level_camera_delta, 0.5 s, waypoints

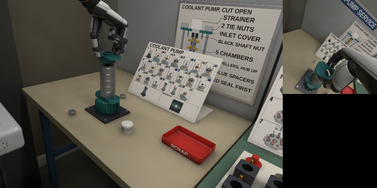R -120 189 786, 1 100 -1, 70 0 71, 54, tips 22 28 176, 34 103 178, 9 104 178, -14 61 79, -31 59 72. Base. Camera 457, 3 41 91, 100 -7 0

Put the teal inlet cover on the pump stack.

R500506500500500500486t502530493i499485497m499486496r499500500l501500500 B500500500
